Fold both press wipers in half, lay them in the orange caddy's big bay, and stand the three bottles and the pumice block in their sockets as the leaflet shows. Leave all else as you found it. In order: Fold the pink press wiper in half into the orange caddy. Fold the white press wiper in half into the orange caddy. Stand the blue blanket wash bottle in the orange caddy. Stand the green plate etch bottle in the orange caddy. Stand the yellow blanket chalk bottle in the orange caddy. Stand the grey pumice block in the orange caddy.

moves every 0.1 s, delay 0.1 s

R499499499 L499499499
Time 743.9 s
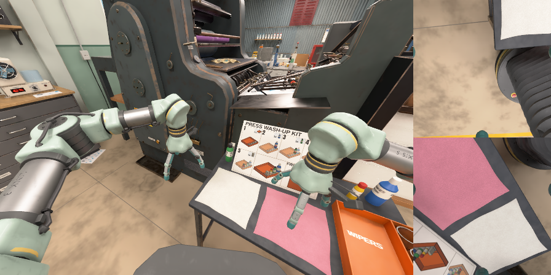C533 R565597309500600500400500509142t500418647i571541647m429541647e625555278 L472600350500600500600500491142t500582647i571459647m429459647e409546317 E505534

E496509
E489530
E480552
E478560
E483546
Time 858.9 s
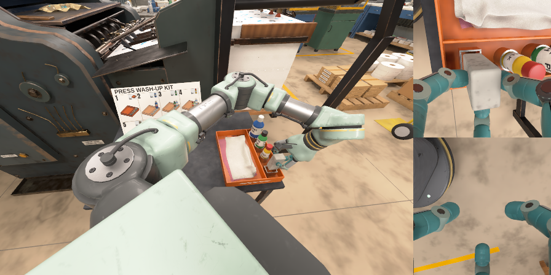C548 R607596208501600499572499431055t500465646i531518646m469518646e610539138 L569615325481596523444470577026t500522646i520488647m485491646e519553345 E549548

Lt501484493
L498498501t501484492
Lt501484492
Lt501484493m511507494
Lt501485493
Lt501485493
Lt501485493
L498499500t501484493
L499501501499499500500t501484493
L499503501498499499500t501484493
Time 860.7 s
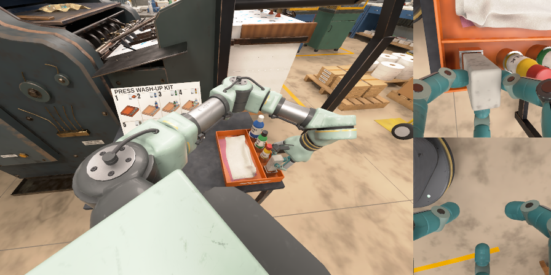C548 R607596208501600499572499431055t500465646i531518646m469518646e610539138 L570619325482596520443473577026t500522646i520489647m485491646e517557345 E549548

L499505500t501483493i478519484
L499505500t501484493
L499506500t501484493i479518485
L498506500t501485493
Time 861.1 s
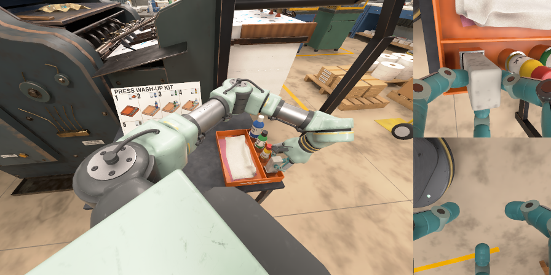C548 R607596208501600499572499431055t500465646i531518646m469518646e610539138 L570621326482596520443473577026t500522646i520489647m485491646e517558345 E549548

L498505500t501484493
L499505500t501484493
L499505500t501484493
L499505500t501484493
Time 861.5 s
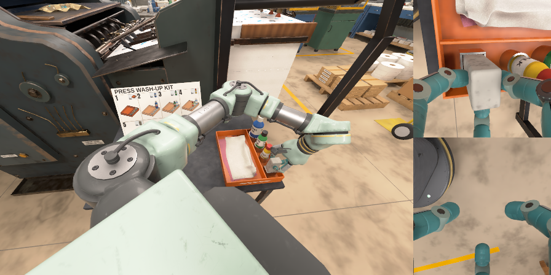C548 R607596208501600499572499431055t500465646i531518646m469518646e610539138 L570624326482596520443473577026t500522646i520489647m485491646e517560345 E549548

L499505500t501484493
L499505500t501484493
L498506500t501484493
L498505500t501484493
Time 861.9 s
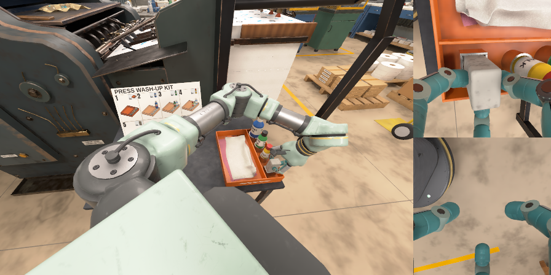C548 R607596208501600499572499431055t500465646i531518646m469518646e610539138 L570626326482596520443473577026t500522646i520489647m485491646e517562345 E549548

L498505500t501484493
L499505500t501484493
Lt501484493
Lt501484493
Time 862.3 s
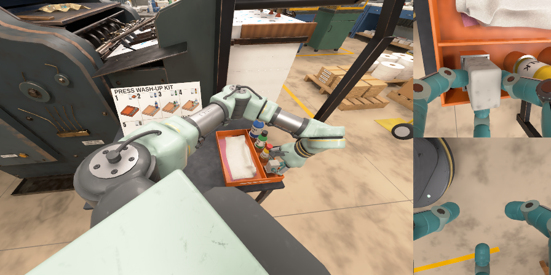C548 R607596208501600499572499431055t500465646i531518646m469518646e610539138 L570628326482596520443473577026t500522646i520489647m485491646e517563344 E549548

Lt501484493
L499499500499500500500t501484493
Lt501484493
Lt501484493i478518484
L498500500t501488495i482514489m508505496
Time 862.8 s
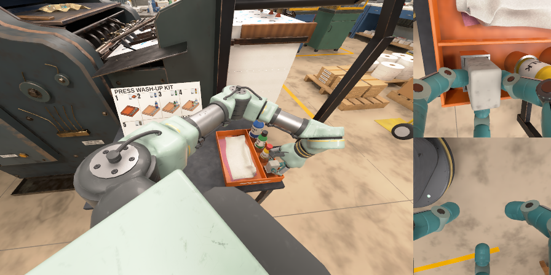C548 R607596208501600499572499431055t500465646i531518646m469518646e610539138 L570629326482596519443473577026t500522646i520489647m485491646e517563344 E549548

Lt500496499i494505497m503502499
Lt500501500i501500500m499500500
Lt500502500i502499500m498499500
Lt500503500i503499500m497498500
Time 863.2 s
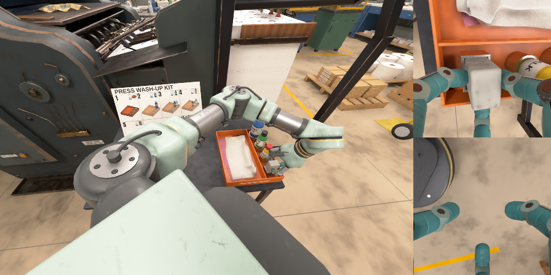C548 R607596208501600499572499431055t500465646i531518646m469518646e610539138 L570629326482596519443474577030t500524646i522488647m483491646e517563345 E549548

Lt500504500i503498500m496497500
L499499500t500509500i508495500m489493500
Lt500506500i506496500
Lt500504500i504498500
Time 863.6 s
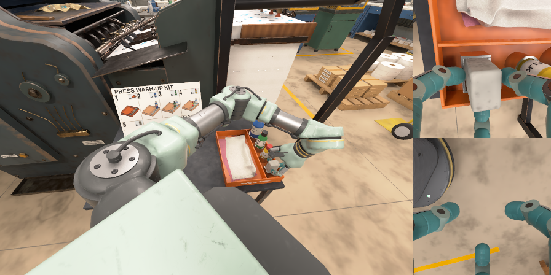C548 R607596208501600499572499431055t500465646i531518646m469518646e610539138 L570629326482596519443474577046t500532647i528484647m475485646e517563344 E549548

hold
hold
hold
L499497500
L499489500
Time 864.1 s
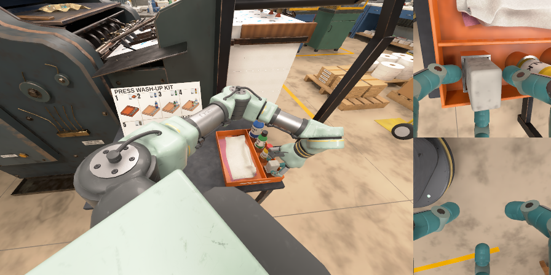C548 R607596208501600499572499431055t500465646i531518646m469518646e610539138 L570629326482596519443474577050t500533647i529484647m472483646e517563344 E549548

L498480500
L496473500500500499500
L491469501
L478464504498503498500
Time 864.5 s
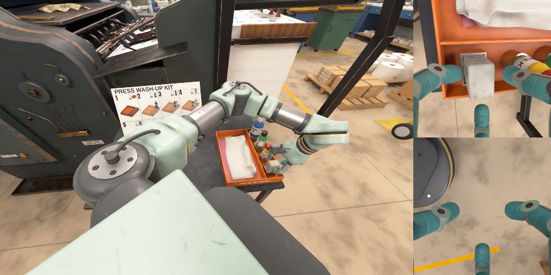C548 R607596208501600499572499431055t500465646i531518646m469518646e610539138 L569621326482597519442474577050t500533647i529484647m472483646e516558346 E549548

L464459506497506497500
L447458509495509496500
L436460511493511495500
L429464512492512495500
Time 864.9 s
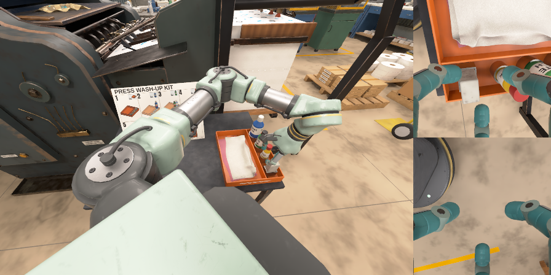C548 R607596208501600499572499431055t500465646i531518646m469518646e610539138 L554608328489598516449481584050t500533647i529484647m472483646e500550355 E549548

L426468512491513495500
L424472511491513496500
L423476511491513496500
L423479511492512497500
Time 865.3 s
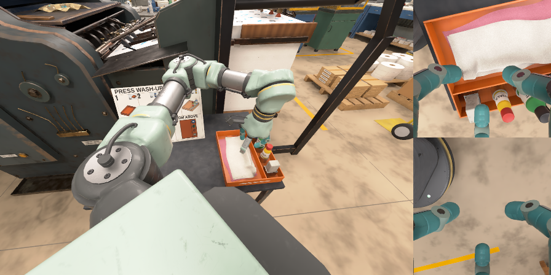C548 R608596208501600499572499431055t500465646i531518646m469518646e611539138 L528597332497600507462492592050t500533647i529484647m472483646e470547362 E549548

L426482511493510497500
L437486508495507498500
L452490506
L473494503
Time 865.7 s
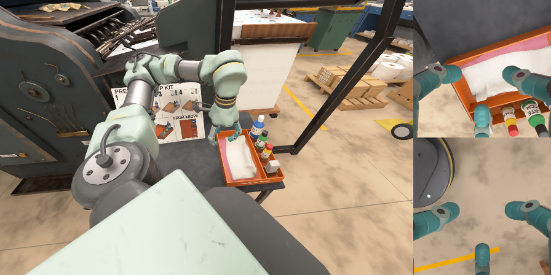C548 R608596208501600499572499431055t500465646i531518646m469518646e611539138 L506592335501600501471500596050t500533647i529484647m472483646e442546360 E549548

L488497501499500501500
hold
hold
hold
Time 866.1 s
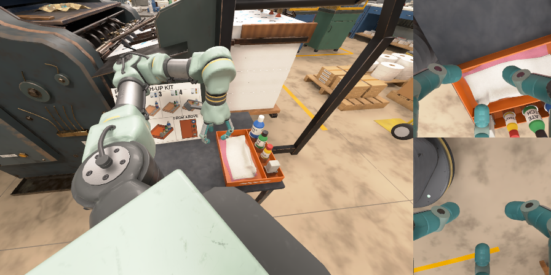C548 R608596208501600499572499431055t500465646i531518646m469518646e611539138 L503592335500600500471500596050t500533647i529484647m472483646e438546359 E549548

hold
hold
hold
hold
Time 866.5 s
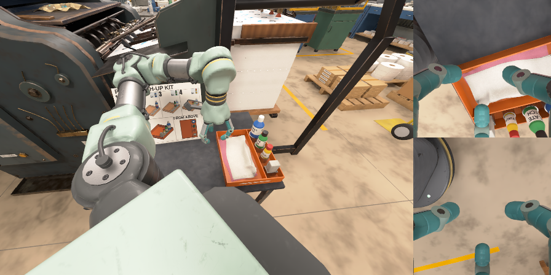C548 R608596208501600499572499431055t500465646i531518646m469518646e611539138 L503592335500600500471500596050t500533647i529484647m472483646e438546359 E549548

hold
hold
hold
hold
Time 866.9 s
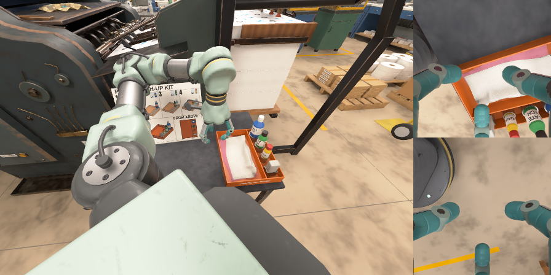C548 R608596208501600499572499431055t500465646i531518646m469518646e611539138 L503592335500600500471500596050t500533647i529484647m472483646e438546359 E549548

hold
hold
hold
hold
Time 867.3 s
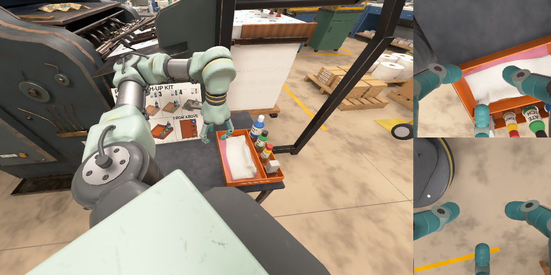C548 R608596208501600499572499431055t500465646i531518646m469518646e611539138 L503592335500600500471500596050t500533647i529484647m472483646e438546359 E549548

done
